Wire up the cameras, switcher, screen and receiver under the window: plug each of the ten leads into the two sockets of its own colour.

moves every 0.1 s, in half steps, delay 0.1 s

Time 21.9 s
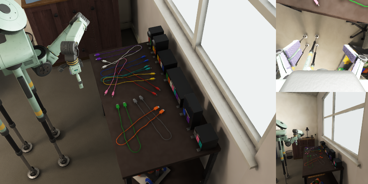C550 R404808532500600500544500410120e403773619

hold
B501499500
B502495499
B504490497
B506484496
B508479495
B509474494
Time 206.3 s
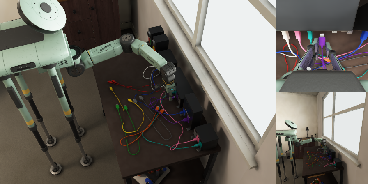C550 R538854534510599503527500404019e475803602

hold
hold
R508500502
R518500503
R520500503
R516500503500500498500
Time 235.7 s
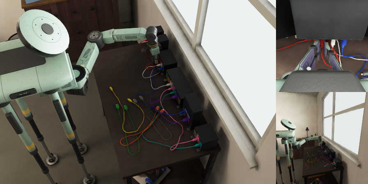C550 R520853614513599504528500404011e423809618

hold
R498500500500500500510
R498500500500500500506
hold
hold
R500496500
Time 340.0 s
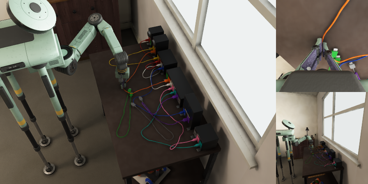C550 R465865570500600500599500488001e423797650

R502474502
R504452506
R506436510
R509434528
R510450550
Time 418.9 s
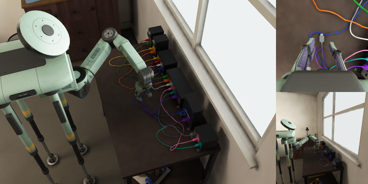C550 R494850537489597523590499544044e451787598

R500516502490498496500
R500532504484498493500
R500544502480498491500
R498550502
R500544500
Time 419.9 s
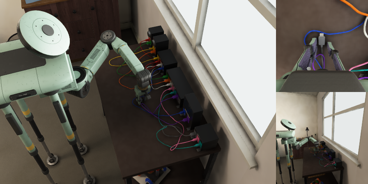C550 R494863538494599511589500545031e446798605

hold
R500502500
hold
hold
hold
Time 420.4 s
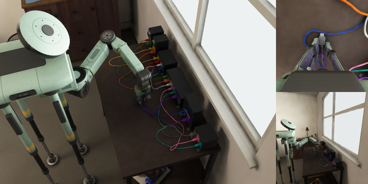C550 R494864538494599510589501545019e446798605

hold
hold
hold
hold
R507492484
R513478471500502500500
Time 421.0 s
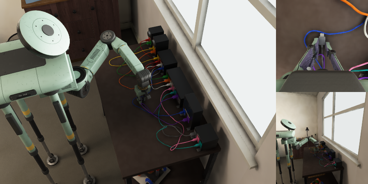C550 R494864538494599511589501545019e446798605

R511446474502516498500
R507420482500532498500
R515424483498552500500
R529450481500564502500
R541472480500570500500
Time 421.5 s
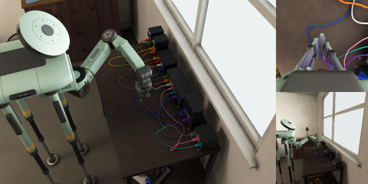C550 R497849532497599511597500525019e450793601

R545486482500570498500
R549494484498572498500
R551500484500570500500
R552502488500570500500
R552504490500570500500
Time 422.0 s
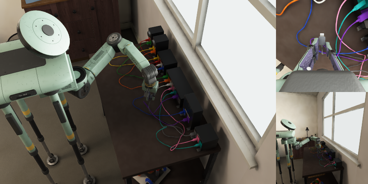C550 R510845527504599510592500460019e458796596

R552504492498570498500
R556506494498572498500
R560508496500570498500
R566512497500566500500
R572522499500546500500
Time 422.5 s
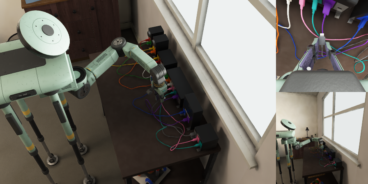C550 R525847525509599505549500413019e464803592

R574530501500524498500
R558530504
R534520505500502498500
R516512505
hold
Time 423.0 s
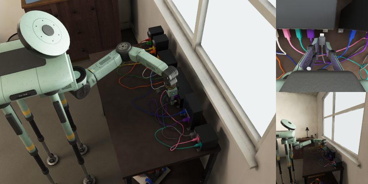C550 R540853526510599502528500404019e471807587

hold
hold
hold
R506496500
R514496499
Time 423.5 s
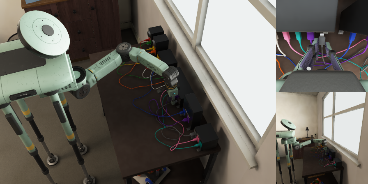C550 R541854526510599502528499404019e471807587

R518498501
R516500503500500498500
R514502503
R518502505502500494500
R522504507502500490500
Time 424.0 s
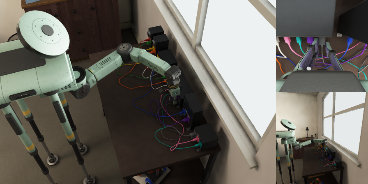C550 R544853526509600502528500404019e472807585

R526504509501500486500
R528504507502498492500
R530502507504496498500
R524502507502500494500
R520504507497502486500
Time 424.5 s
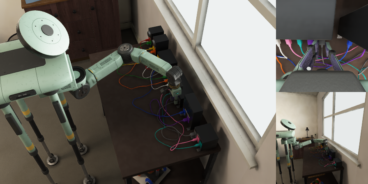C550 R545853527509600504528501404019e473806583

hold
R522502505502500492500
hold
R522502505502500492500
hold
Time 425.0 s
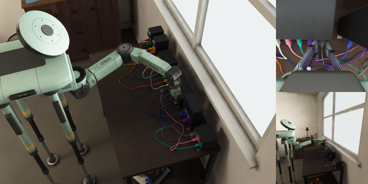C550 R545853527511599504528500404019e472807584

hold
R508500502500500496500
R498500500500500498500
R496498498500500500500
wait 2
R496498498500500500510
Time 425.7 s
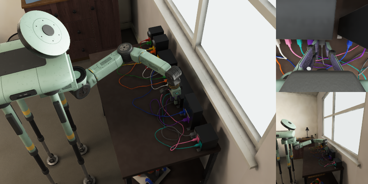C550 R545853527511599503529500404019e472806585

R496498498500500500505
hold
hold
hold
R500494500
R496484500
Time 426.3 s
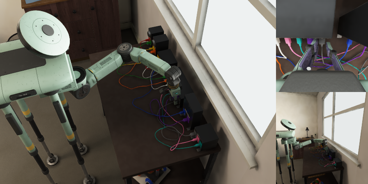C550 R545853526511599503529500404024e472806585

R480458497
R460434494500500498500
R434430491502500494500
R414436489504500490520
R401442488504500488500e455470536
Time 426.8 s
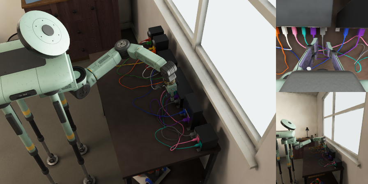C550 R536841525513599504529500404024e468800588

R399446488504500488500e457474532
R408452490504500490500
R420458489504500492500
R442470492
R464480495
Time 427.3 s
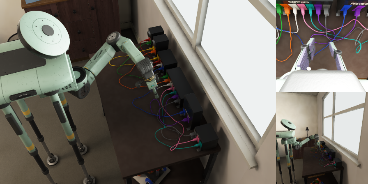C550 R512827522525597508528500404044e457792595

R484492499
hold
R500500500
hold
hold
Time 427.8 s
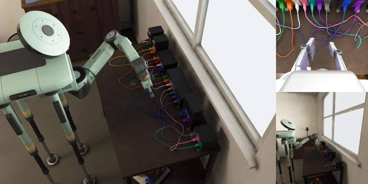C550 R507825521525597508529500404044e456790596

hold
hold
hold
hold
hold
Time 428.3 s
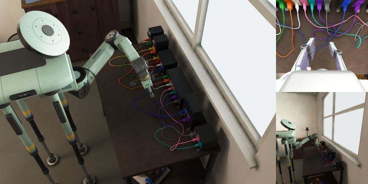C550 R507824521525597508528500404044e456790596

hold
hold
hold
hold
hold
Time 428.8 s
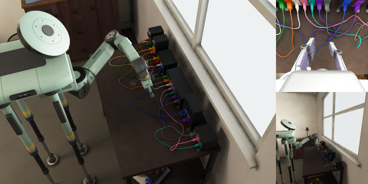C550 R507824521525597508528500404044e456790596

done
